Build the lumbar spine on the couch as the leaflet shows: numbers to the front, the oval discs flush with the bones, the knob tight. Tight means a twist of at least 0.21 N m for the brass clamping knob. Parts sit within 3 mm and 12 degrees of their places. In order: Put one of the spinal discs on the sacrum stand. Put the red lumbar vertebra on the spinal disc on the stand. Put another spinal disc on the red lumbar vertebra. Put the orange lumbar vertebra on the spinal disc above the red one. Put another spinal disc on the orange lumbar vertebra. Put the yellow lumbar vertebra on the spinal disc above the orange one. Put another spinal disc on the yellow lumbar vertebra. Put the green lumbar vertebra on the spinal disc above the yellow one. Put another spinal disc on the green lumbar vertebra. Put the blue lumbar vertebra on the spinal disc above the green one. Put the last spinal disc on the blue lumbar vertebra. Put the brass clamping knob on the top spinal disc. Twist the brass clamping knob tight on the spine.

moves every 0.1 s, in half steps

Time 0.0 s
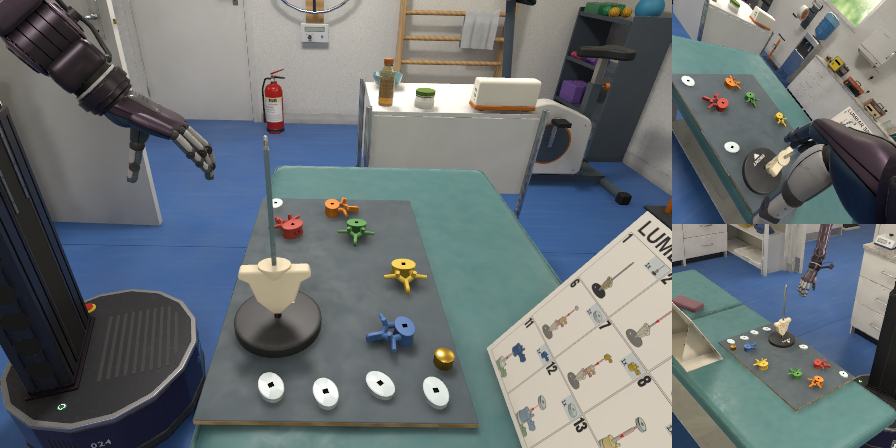C531 R444560383500600500595500530081t513490603i518589604m503590605r489590602l476588586e388462359

R500498502
Rm500499500
Ri498500500m500484499r500491501l500498501
R500500502i496500500m500463488r500464495l502480506
Ri496500500m501453468r502447473l505455497
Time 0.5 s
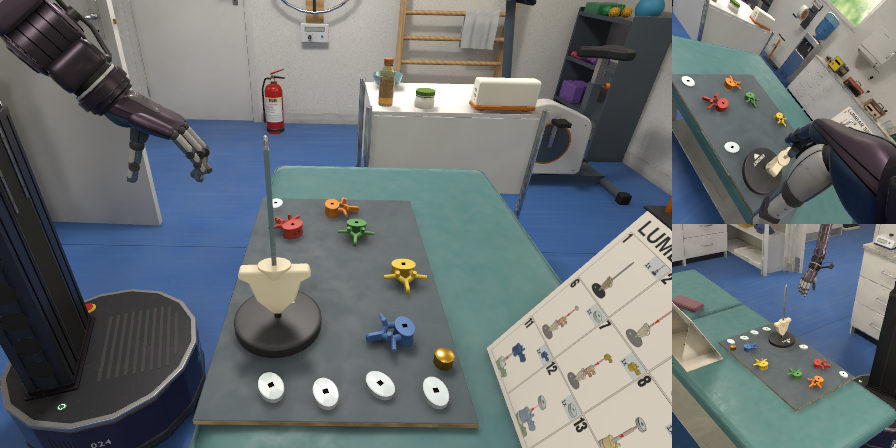C531 R444560383500600500595500530073t513490603i515589604m503561599r489565601l478575591e388462359

Ri497500500m502465463r502457456l506449473
Rm501485473l503468461
Rl502490471
Rm500499495l500500486
Rm500500496r500501496l501501495
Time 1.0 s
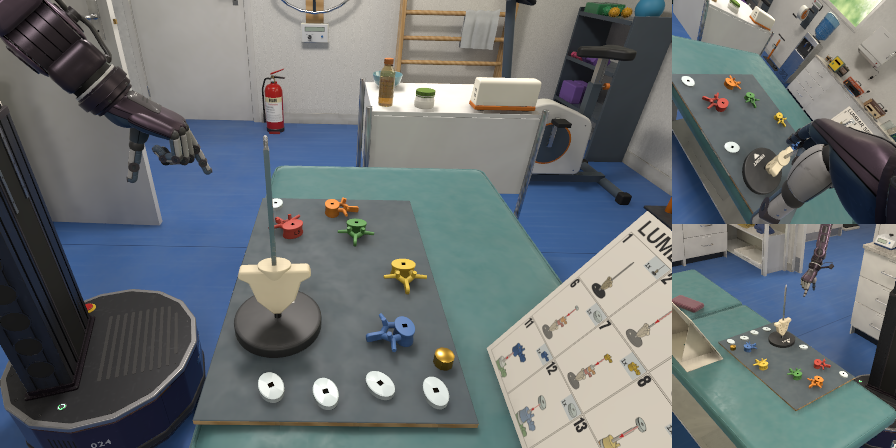C531 R444560383500600500595500530061t513489603i513589604m505537565r491533559l482532553e388462359

B503501499
B512505498
B524510496
Rr500500499 B535515494
B545519493
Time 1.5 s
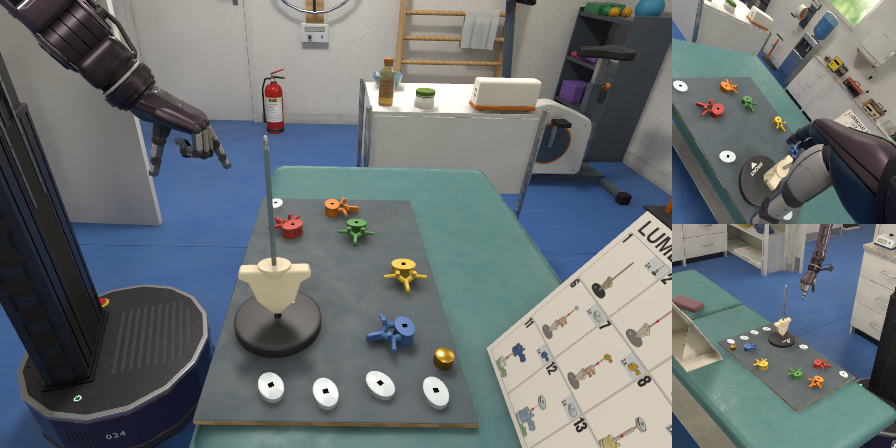C531 R451560389500600500596500529061t513489603i513589604m505537562r491534556l482533550e394461365

B552522491
B557523490
B558524490
B558524490
B555523491
